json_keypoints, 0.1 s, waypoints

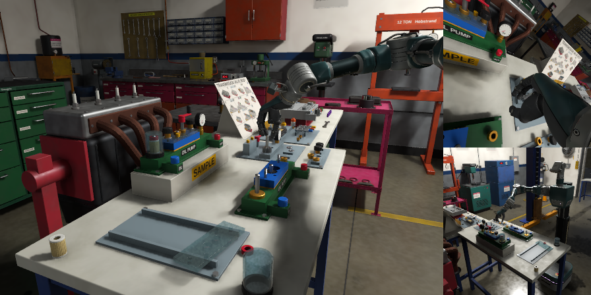R 568 -370 128, 5 -3 -100, 87 -48 6, 22, tips 15 29 124, 24 65 125, 6 65 126, -10 40 65, -22 39 59. Base. Camera 268 651 392, 41 -87 -28, -91 -42 -1
{"arm": {"points": [562.3, -367.0, 248.0, 550.2, -360.3, 127.0, 586.5, -380.4, 129.3], "thumb": [14.7, 28.5, 124.1], "index": [23.7, 64.8, 125.2], "middle": [6.2, 65.3, 125.6], "ring": [-9.9, 39.7, 65.4], "little": [-21.7, 39.1, 59.2]}, "base": [0.0, 0.0, 0.000]}

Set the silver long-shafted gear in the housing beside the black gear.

{"arm": {"points": [586.2, -438.0, 247.0, 574.9, -431.7, 125.9, 611.4, -451.9, 128.7], "thumb": [14.7, 28.5, 124.2], "index": [23.7, 64.4, 125.2], "middle": [6.2, 65.4, 125.5], "ring": [-9.8, 39.8, 65.0], "little": [-21.2, 39.4, 58.2]}, "base": [-0.2, 0.1, 0.001]}
